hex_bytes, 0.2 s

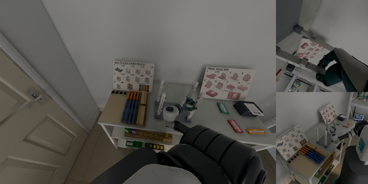R 392 529 385, 99 13 -11, 11 -4 99, 14, tips 15 28 125, 23 56 126, 7 58 126, -10 43 56, -22 42 51. Base. Camera 712, 0 71 70, 100 0 0

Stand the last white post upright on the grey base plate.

8297D982E7F683D845FFF80F8017FF800800800800800800800800800800800800800800800
